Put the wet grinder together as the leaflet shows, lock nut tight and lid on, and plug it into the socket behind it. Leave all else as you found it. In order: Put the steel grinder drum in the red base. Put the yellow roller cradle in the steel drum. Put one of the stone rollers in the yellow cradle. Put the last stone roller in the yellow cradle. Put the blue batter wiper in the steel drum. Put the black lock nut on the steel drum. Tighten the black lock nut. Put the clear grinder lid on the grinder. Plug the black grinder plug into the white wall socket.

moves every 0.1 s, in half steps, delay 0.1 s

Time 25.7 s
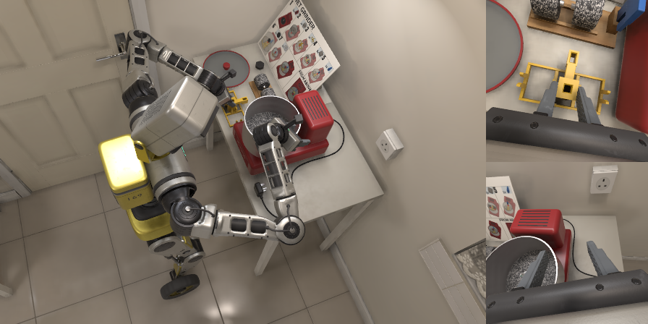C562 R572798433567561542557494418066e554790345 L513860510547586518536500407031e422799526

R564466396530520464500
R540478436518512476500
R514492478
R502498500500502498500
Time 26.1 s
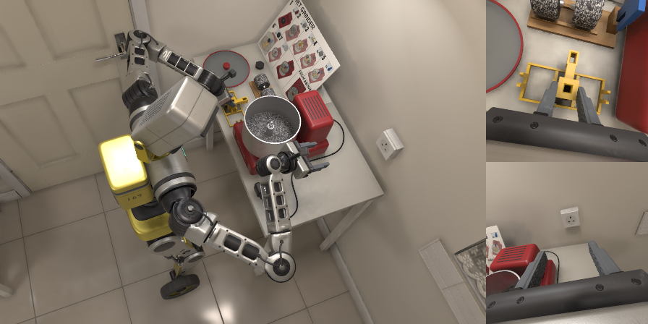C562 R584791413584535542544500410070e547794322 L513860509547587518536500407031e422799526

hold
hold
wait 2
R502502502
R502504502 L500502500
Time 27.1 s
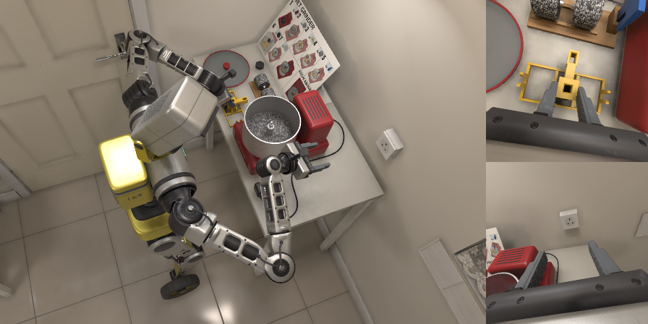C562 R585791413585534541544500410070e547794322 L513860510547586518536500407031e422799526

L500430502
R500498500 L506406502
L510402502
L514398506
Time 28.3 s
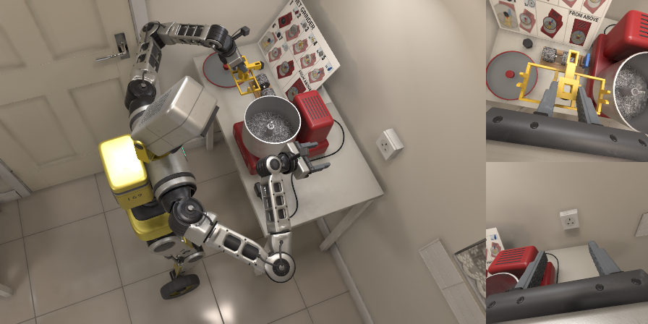C562 R585791413585534541544500410070e547794322 L521805511546587518536500407031e438790529

L540464442e578480488
L546484424e576468484
L548496412e576460480
L548502406e576462472
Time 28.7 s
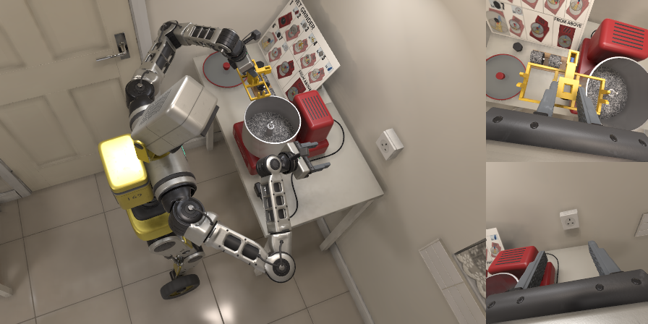C562 R585791413585534541544500410070e547794322 L531797497546587519537501407031e455786527

R500500500 L550502404e576456466
L550502404e576460460
L548502406e578474452
L546506412e572484450
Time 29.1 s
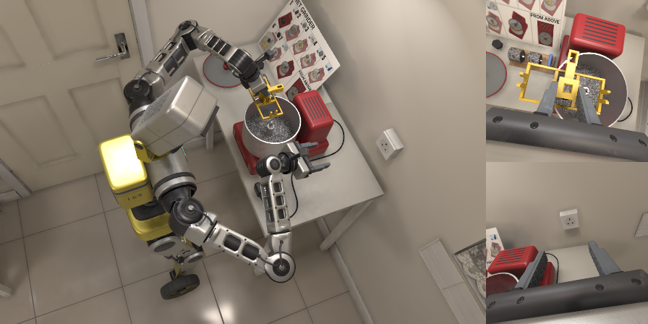C562 R585791413585534541543500410070e547794322 L542797477546587519537501407031e472777520

L540514422e556476454
L526536450e530488474
L510554478
L502542494
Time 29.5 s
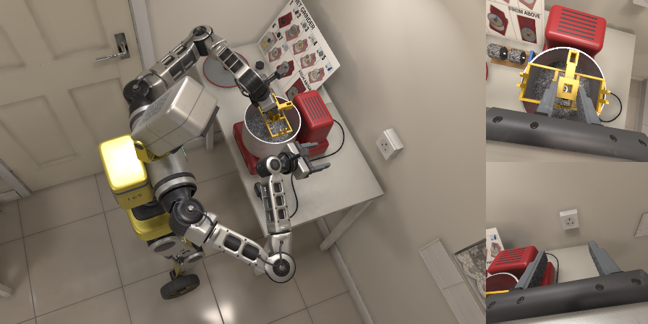C562 R585791413585534541544500410070e547794322 L549803463546587519537501407031e484773511

L500516500
hold
hold
L500520502
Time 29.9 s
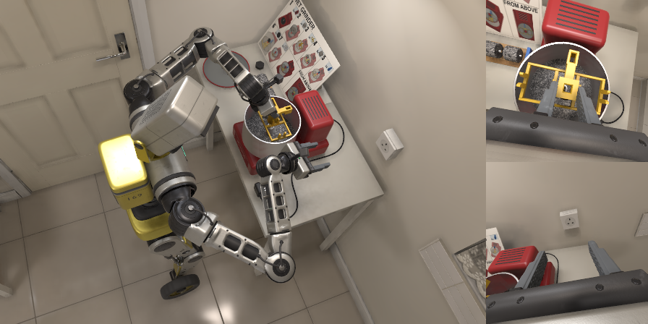C562 R585791413585534541544500410070e547794322 L549806463547587518536500407031e484776511

L502542502500498498500
L502556500
L500558500
L498560500
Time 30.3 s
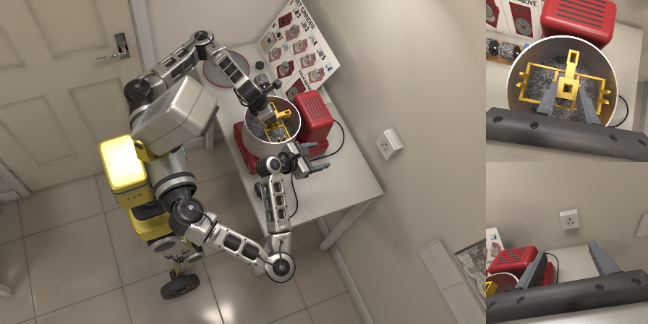C562 R585791413585534541544500410070e547794322 L549815463547586519537500407031e484780511

L500558500
L500536500
hold
hold
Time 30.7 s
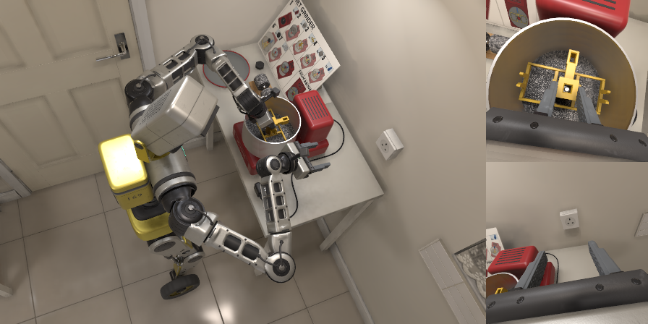C562 R585791413585534541544500410070e547794322 L549825463547586519537500407031e483785512

L500500500
hold
L500502500
L498506500500500502500
L498512500
L498518500
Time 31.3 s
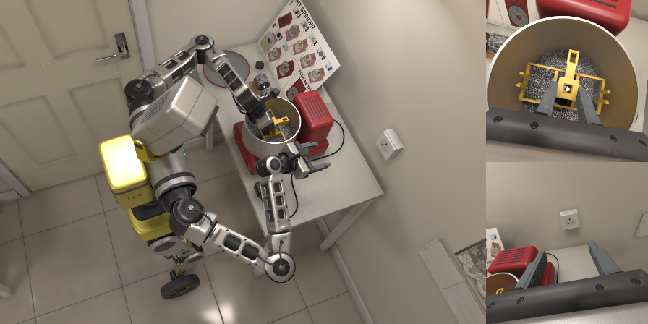C562 R585791413585534541544500410070e547794322 L549826463546587519537500407031e483786512

L500520500
L500520500
L500516500
hold
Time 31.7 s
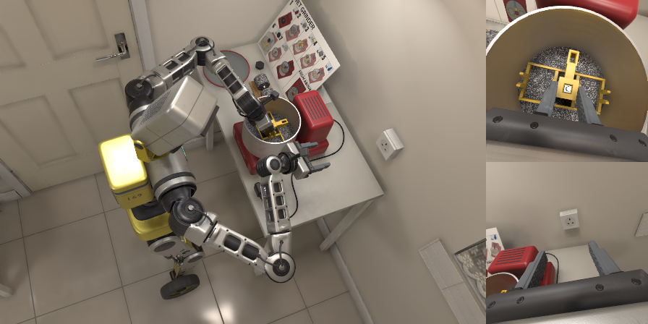C562 R585791413585534541544500410070e547794322 L549829463547586519537500407031e483788512

hold
hold
L500506500500500502521
L500502500500500500500
hold
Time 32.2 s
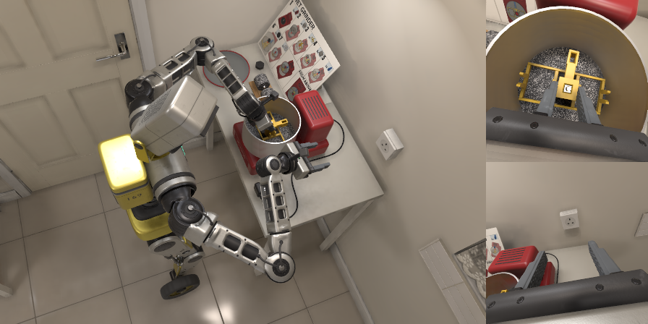C562 R585791413585534541544500410070e547794322 L549829463547586519537500407043e483788512

L500488500
L500448500
L500408504
L502400518502508504500
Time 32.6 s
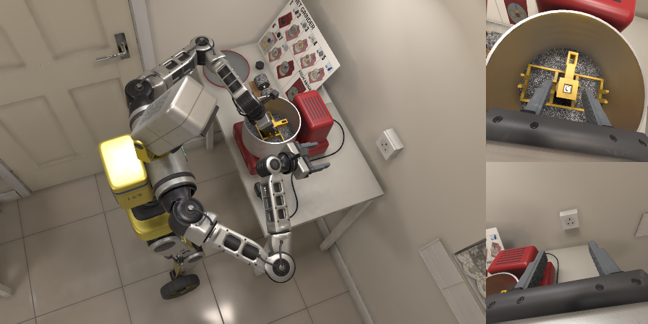C562 R585791413585534541544500410070e547794322 L549825463547586519537500407052e483786512

L502420540502518508512
L502460574504536514500
L504492604506554520511
L504510622506564520500
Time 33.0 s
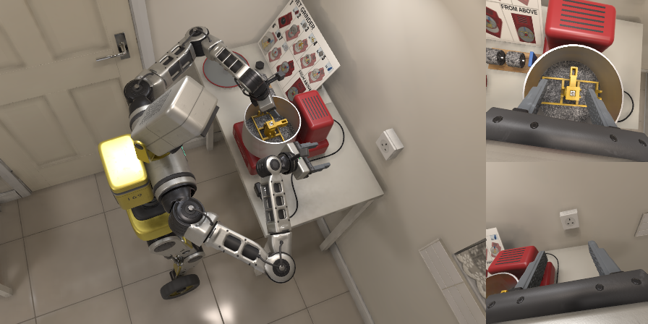C562 R585791413585534541544500410070e547794322 L549809472545588514524504403064e478778516

L504516626504568518510
L502522622504568516500
L504530614502568514504
L506548598500570510500
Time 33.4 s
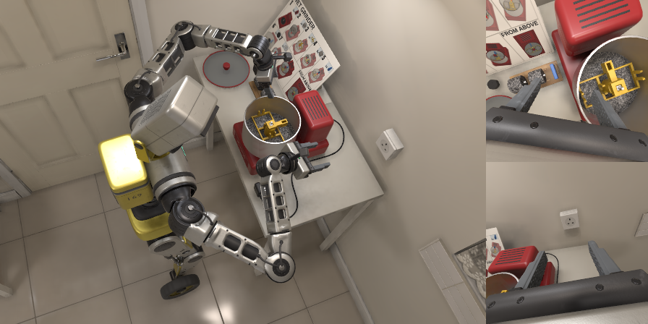C562 R585791413585534541544500410070e547794322 L550812498534594498476506403085e466781523

L506568582500570506500
L508594562498570504500
L508610546496568502500
L508614534494564500500
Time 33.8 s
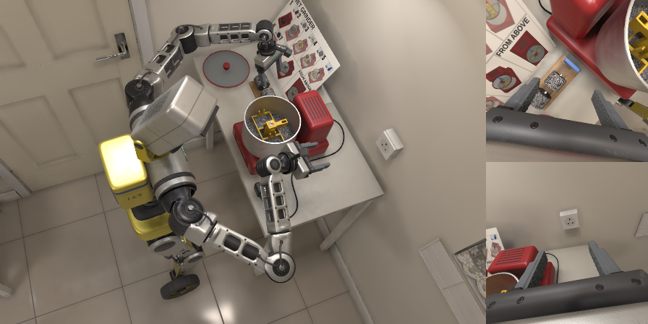C562 R585791413585534541544500410070e547794322 L551826516523595481432502427089e467786522

L508608530492560498500
L506578520494544498500
L504536510
L500506504502506500500
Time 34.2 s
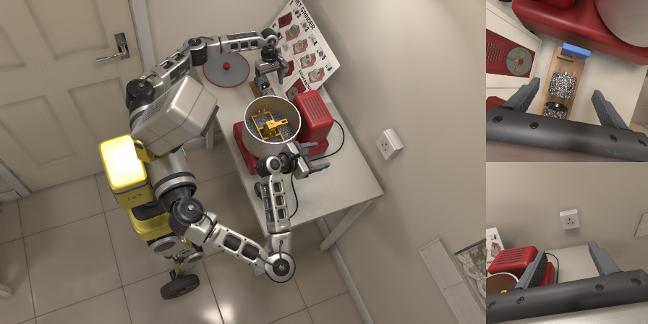C562 R585791414585534541544500410070e547794322 L552848522513594468408499461089e477794515

hold
hold
L502504500500498500492
L502530500500500498500
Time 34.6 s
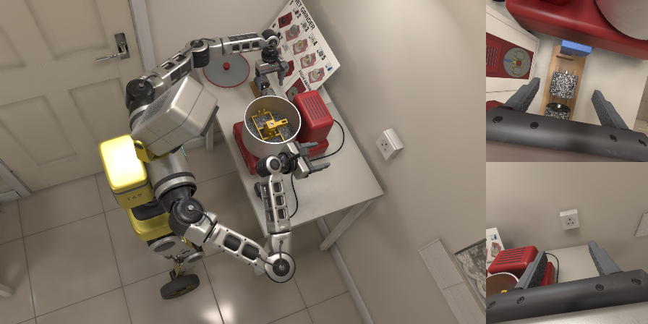C562 R585791413585534541544500410070e547794322 L552849522512594468407499463089e478794515

L502558502
L502564502
L502554502
L502544500
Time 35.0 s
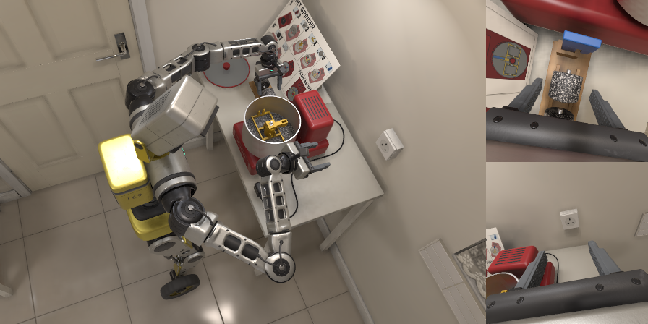C562 R585791413585534541544500410070e547794322 L553856523513594468407500463081e479798513

L500538500502500500497
L500524500
L500510500500500500500
L500502500
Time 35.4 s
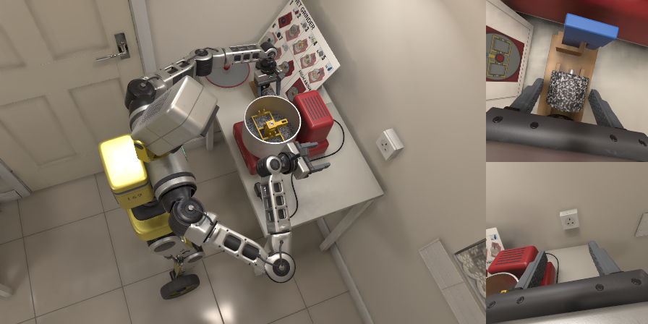C562 R585791413585534541544500410070e547794322 L553866523513594469407500463078e481802510

hold
hold
L500500500500500500460
L500500500500500500460
L500500500500500500460
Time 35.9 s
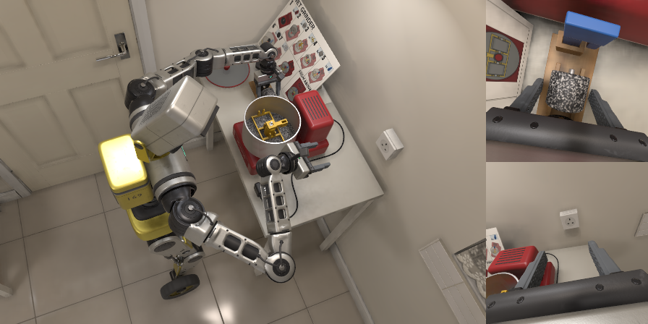C562 R585791413585534541544500410070e547794322 L553866523513594468407500464078e481802510

L502500500500500500490
L502500500500500500490
L502500500500500500490
hold
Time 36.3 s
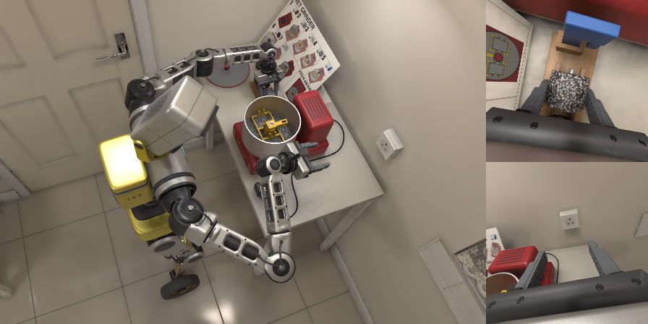C562 R585791413585534541544500410070e547794322 L553866523512594468407500464059e482802510

hold
hold
hold
L500464500
L500428498
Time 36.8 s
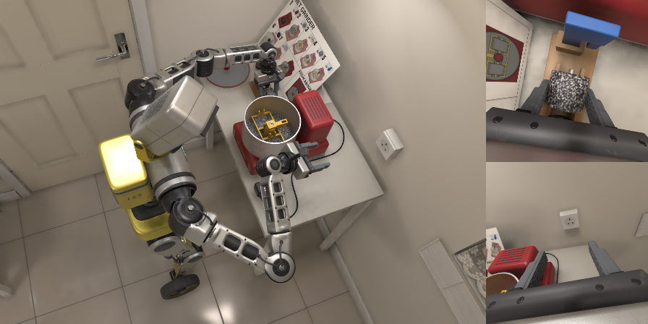C562 R585791413585534541544500410070e547794322 L553866523512594468407500464059e482802509

L498402492
R498498498502500500500 L494396480
L492392474
L490392468
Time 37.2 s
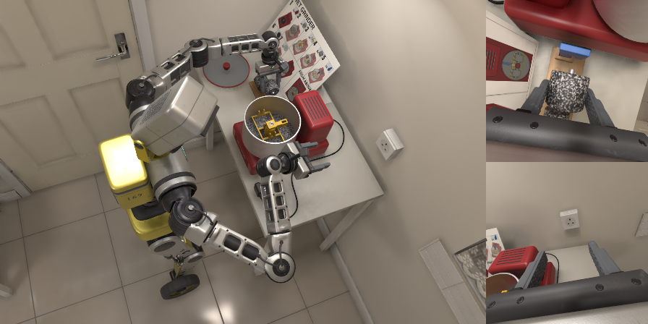C562 R585791413585534541544500410070e547794322 L552846520512594469407500463059e477795515

R500500500 L488392466
L488394464500498500500
L490398462
L492404460
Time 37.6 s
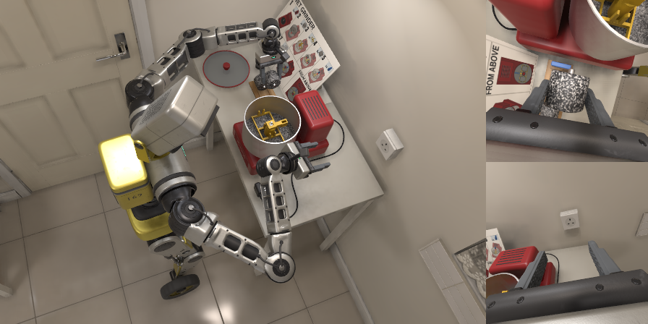C562 R585791414585534541544501410070e547794322 L550824513513594469407500463059e473787519

L494418450
L498434436
L502456420e512480492
L506472408e512488490
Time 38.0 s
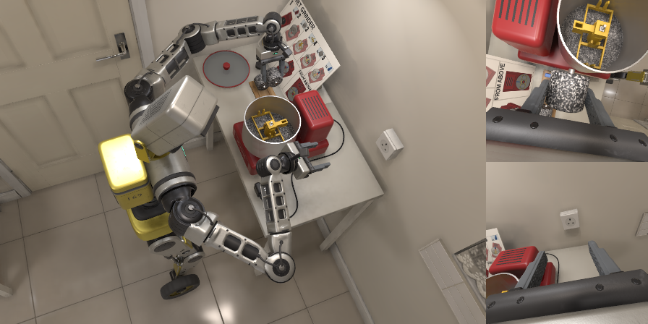C562 R585791414585534541544501410070e547794322 L549808501513594469407500462059e474780519

L508488400e520494486
L510494394
L512498392498498500500
L512500392
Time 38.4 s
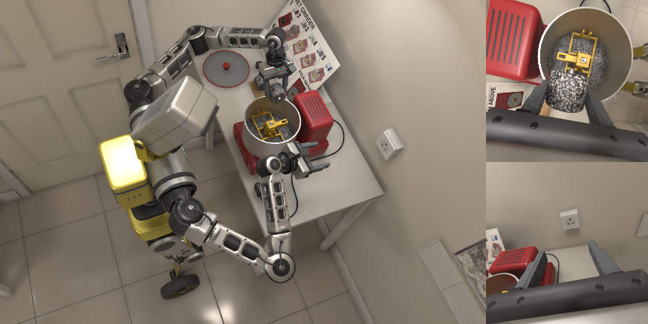C562 R585791414585534541544501410070e547794322 L551806479513594469407500462059e478778516

L510500392
L510502396
L508518414
L506542438
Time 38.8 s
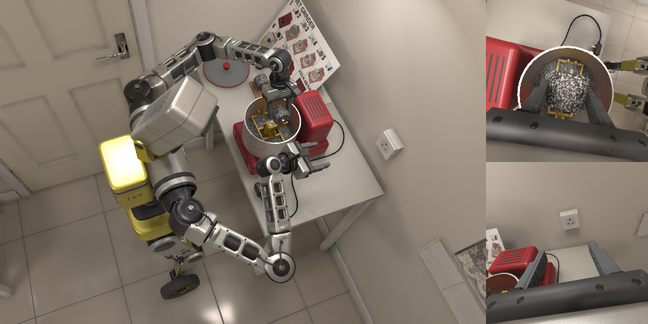C562 R585791413585534541544501410070e547794322 L554807457513594469408500462059e486778509

L504572468
L502586488
L500560498
L498520500
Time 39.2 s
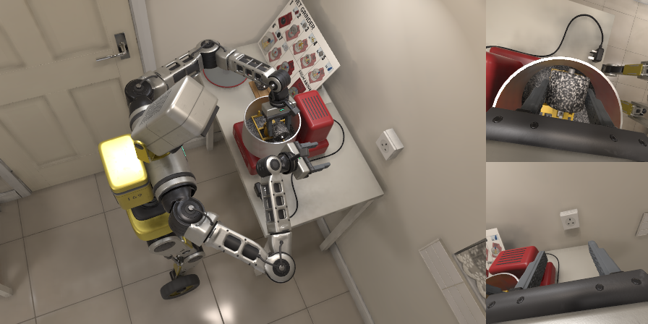C562 R585791414585534541544501410070e547794322 L555823450513594469408500462059e489785506

hold
hold
L498522504
L498546506
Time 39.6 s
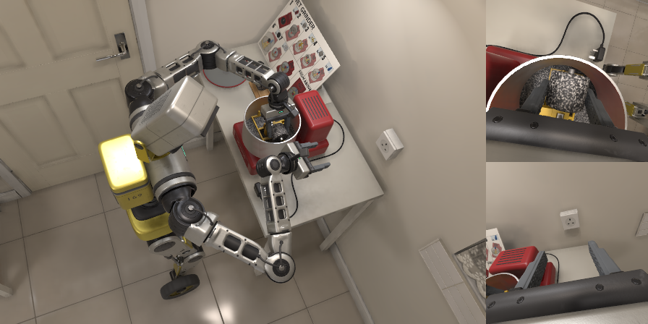C562 R585791413585534541544501410070e547794322 L555824450513594469408500462059e489786507

L498554504
L498542502
L498536500
L498530500
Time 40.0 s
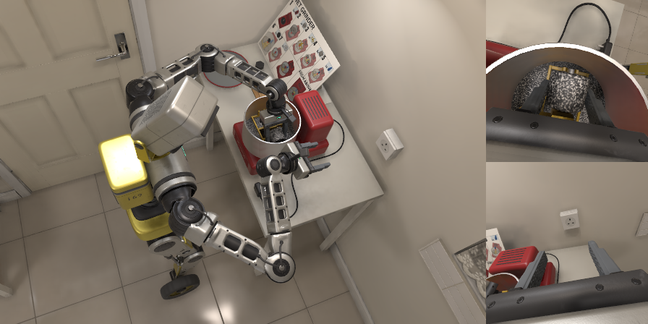C562 R585791413585534541544501410070e547794322 L554834451513594469408500462059e487791507

L500526500
L500518502
L500510500
hold
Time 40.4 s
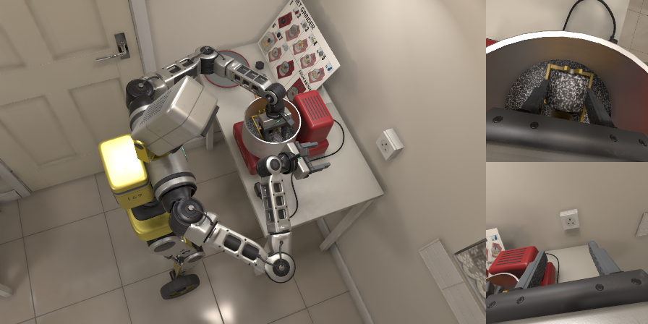C562 R585791413585534541544501410070e547794322 L554839451513594469408500462059e487794507

hold
hold
L500502500500500500516
L500500502
hold
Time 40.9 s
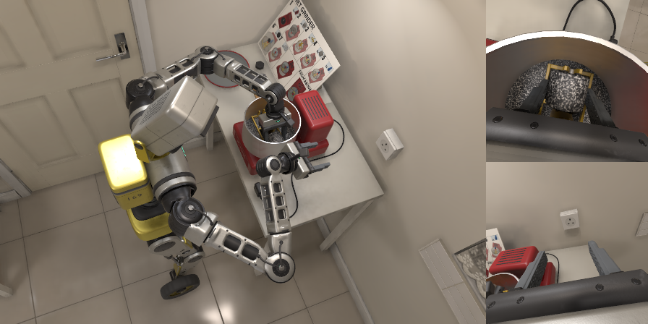C562 R585791413585534541544501410070e547794322 L554839451513594469408500462075e487794507

L500490500
L500454500
L500414500
L500392500
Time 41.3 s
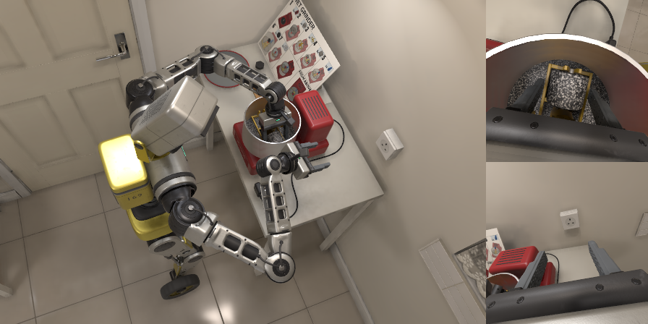C562 R585791414585534541544501410070e547794322 L554836452513594469408500462075e487792508

L500394502
L498408518502500500500
L496428540504500502503
L490462574508500504500
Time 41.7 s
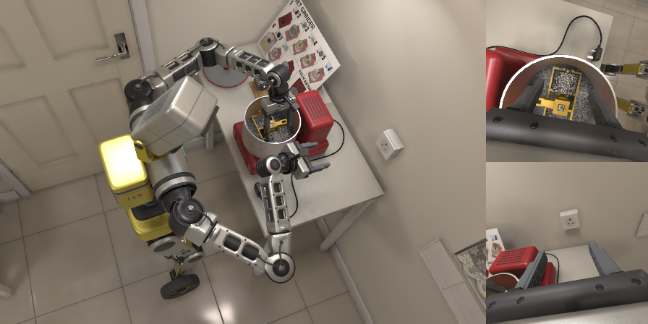C562 R585791413585533541544501410070e547794322 L554814453514594469408501462075e488782507

L488490602512500506503
L486506618514500506500
L486510622514500506500
L484510624514500506500
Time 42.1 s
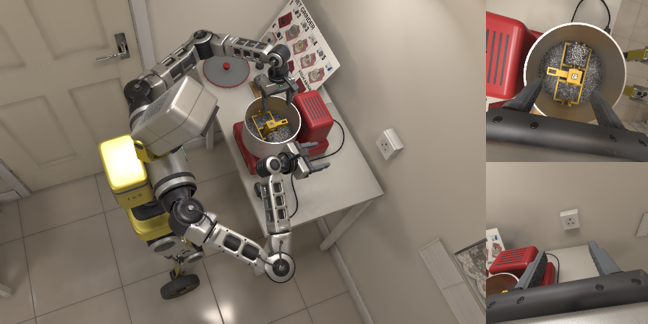C562 R585791414585534541544501410070e547794322 L552810472510597476408500462081e483778512

L484510624514500506505
L484512624514500506500
L486514620516500504500
L488526614516500504500
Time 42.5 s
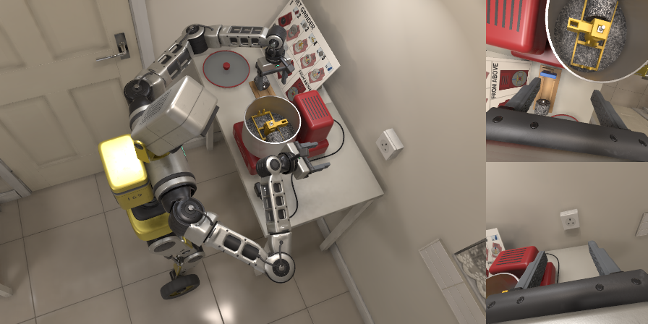C562 R585791413585534541544501410070e547794322 L548812499506599486408500462086e476778517

L490540604514500506500
L492558594514500506500
L496574584514500506503
L498590574514500506500
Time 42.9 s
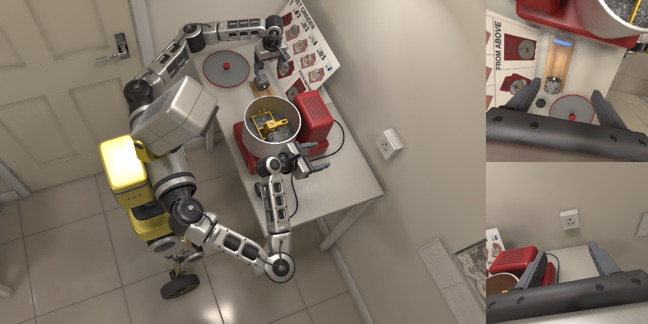C562 R585791413585534541544501410070e547794322 L545820521502600496408500462086e474779518

L500600566514502506500
L500606562516502504500
L500598558514500504500
L500562536510500502500
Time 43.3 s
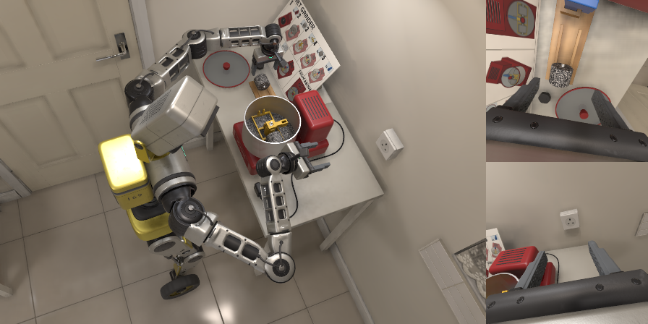C562 R585791413585534541544501410070e547794322 L545840536497600506407500463089e476786517

L502522512
hold
hold
L502532500500500500492
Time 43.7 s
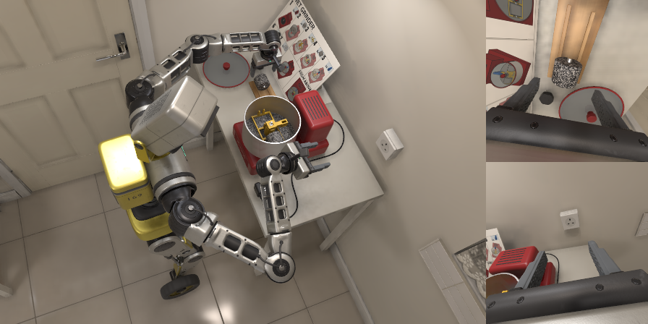C562 R585791413585533541544501410070e547794322 L545848541496599510407500463089e477790516

L504562502498502500489
L504568500
L504554500
L500546500
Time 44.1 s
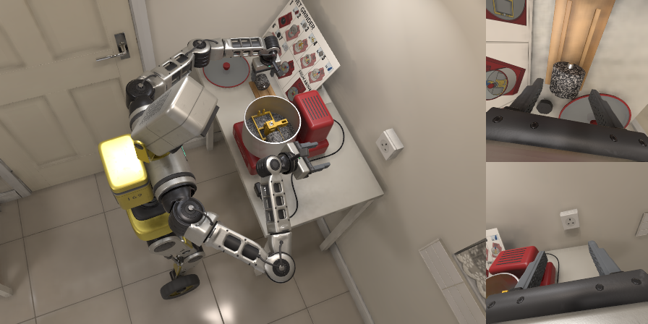C562 R585791414585534541544501410070e547794322 L545858541496599509407500464078e479794514

L500538500
L500524500
L500510500
hold
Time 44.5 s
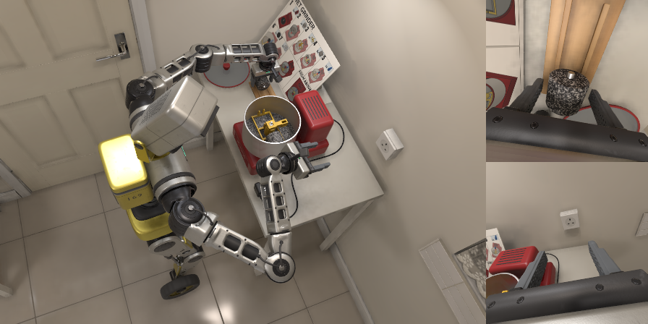C562 R585791414585534541544501410070e547794322 L545866541496599509407500464078e481798512

hold
L502500500500500500460
L502500500500500500460
L500498500500500500460
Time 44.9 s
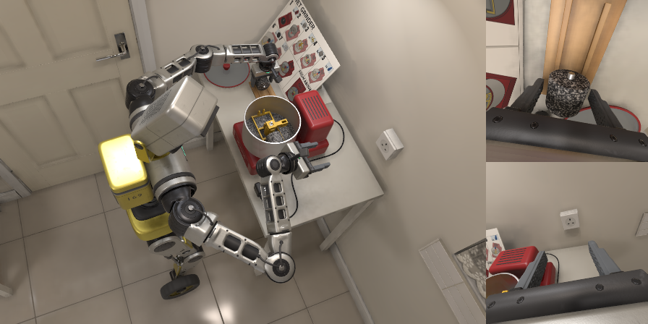C562 R585791413585534541544501410070e547794322 L545866541496599509407500464061e481798512

L500498500500500500490
L500498500500500500490
L500498500500500500490
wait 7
L500496500
hold
hold
L500462498
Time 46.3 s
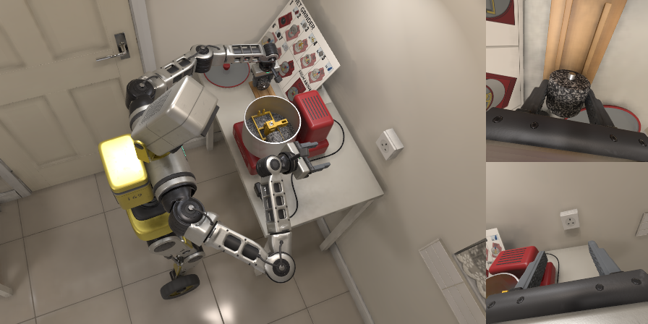C562 R585791414585534541544501410070e547794322 L545866541496599509407500464059e481798512

L500424494
L500402482
L500402468
L500400456
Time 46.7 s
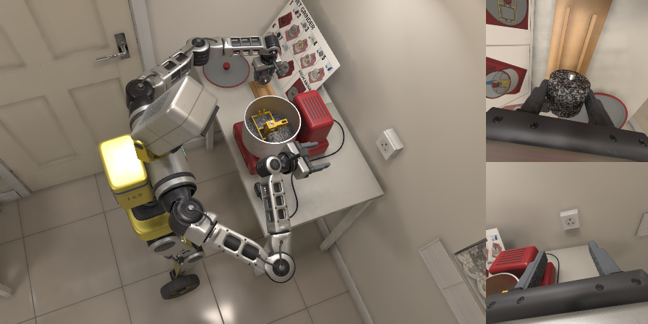C562 R585791414585534541544501410070e547794322 L545851539496599510407500464059e478792515

L500400448
L500402444500498500500
L500402442e500452500
L500402442
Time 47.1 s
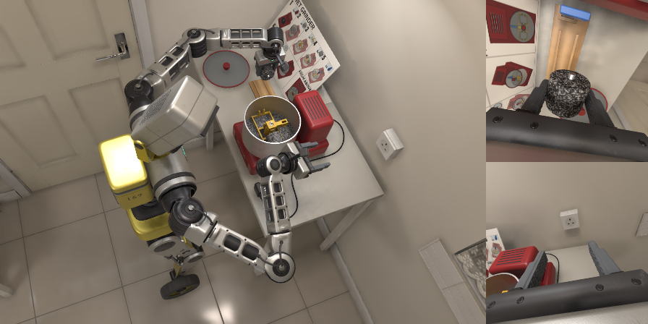C562 R585791414585534541544501410070e547794322 L546831528496599510407500463059e476784517

L500406442
L500416436
L500428428e512450484
L498446418498498502500e508446482
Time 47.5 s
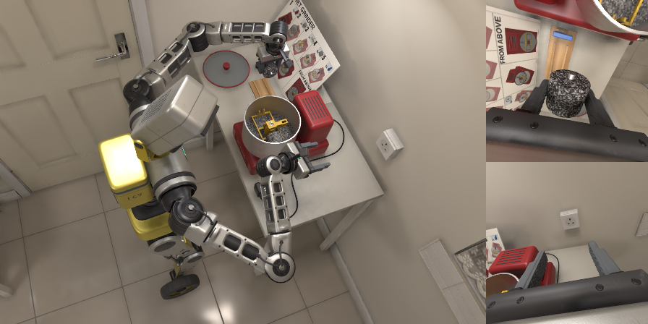C562 R585791414585534541544501410070e547794322 L546812515496599510407500463059e477774516

L496462410e510456482
L496478400e512464480
L496492394500500500500e516474478
L496502396e522486476
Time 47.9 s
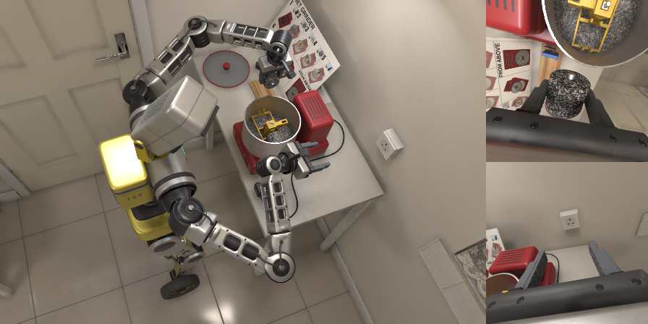C562 R585791414585534541544501410070e547794322 L545806495496599509408500462059e479765512

L496510402
L496534426
L496562454
L498588480
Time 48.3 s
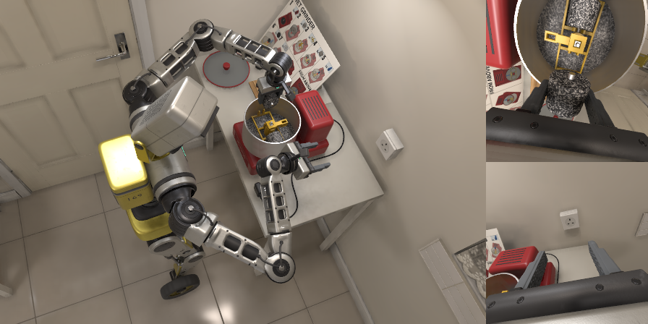C562 R585791413585534541544501410070e547794322 L544811477496599509408500462059e484764508

L500592494
L500562500
hold
hold
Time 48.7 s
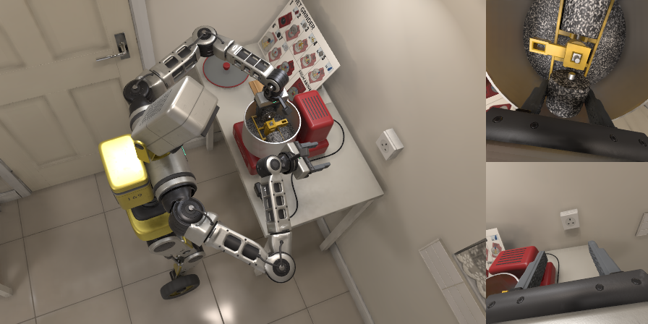C562 R585791414585534541544501410070e547795322 L544827476496599509408499462059e486772509

hold
L498522500500498500500
L496548500
L496554500500498500500
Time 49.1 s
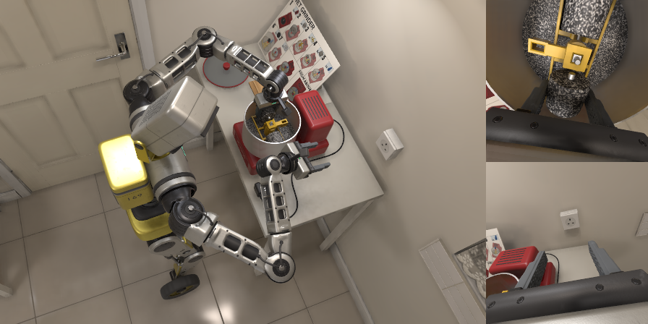C562 R585791413585534541544501410070e547794322 L544830476496599509408499461059e485773509

L500542500
L500530500
L500524500
L500512500
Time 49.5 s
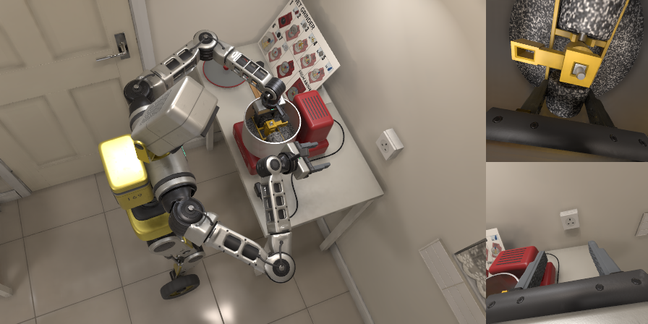C562 R585791413585534541544501410070e547794322 L544839476496600509408500461059e486778509

hold
hold
L500502500500500500516
L500500500
hold
